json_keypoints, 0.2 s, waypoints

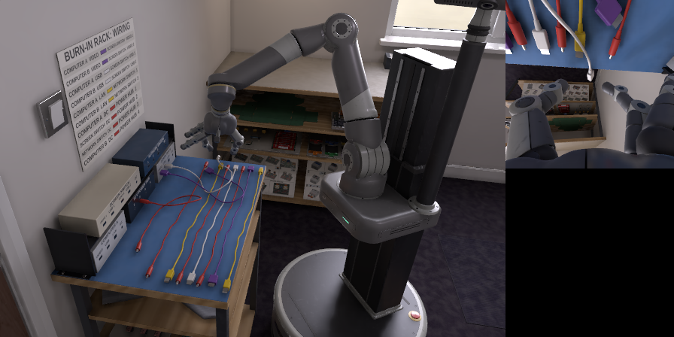R 408 -378 45, -7 -32 -95, 88 -46 9, 62, tips 0 -52 176, 30 125 157, 0 33 178, -30 124 157. Base. Camera 811 856 756, -34 -78 -52, -92 38 3
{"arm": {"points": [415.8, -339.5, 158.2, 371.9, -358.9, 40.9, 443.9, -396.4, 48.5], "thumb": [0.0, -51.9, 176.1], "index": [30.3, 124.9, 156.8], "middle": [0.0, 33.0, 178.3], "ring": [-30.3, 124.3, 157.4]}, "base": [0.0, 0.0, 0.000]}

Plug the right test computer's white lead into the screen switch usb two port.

{"arm": {"points": [417.1, -331.9, 152.3, 381.2, -363.4, 38.2, 434.7, -390.3, 44.7], "thumb": [0.0, -39.9, 176.1], "index": [30.3, 124.8, 156.9], "middle": [0.0, 21.0, 178.3], "ring": [-30.3, 124.8, 157.1]}, "base": [0.3, 0.0, 0.000]}
